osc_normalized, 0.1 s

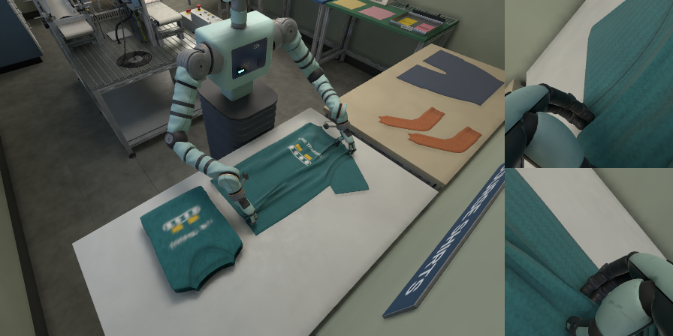R 510 -347 13, 3 0 -100, 100 0 3, 24, tips 13 24 104, 18 63 105, 4 60 105. L 515 263 13, 2 0 -100, -100 0 -2, 62, tips 13 1 104, 18 -73 106, 3 -74 105. Base. Camera 884 -634 928, -48 39 -78, 63 78 0

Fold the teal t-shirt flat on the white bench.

[0.000, 0.000, 0.000, 0.000, 0.000, 0.000, -0.49, -0.001, -0.020, 0.003, 0.000, 0.014, 0.001, 0.000, 0.014, -0.002, 0.000, 0.000, 0.000, 0.000, 0.000, 0.000, 0.67, 0.004, -0.049, -0.020, -0.006, 0.030, -0.011, 0.006, 0.017, -0.006, 0.000, 0.000, 0.000]
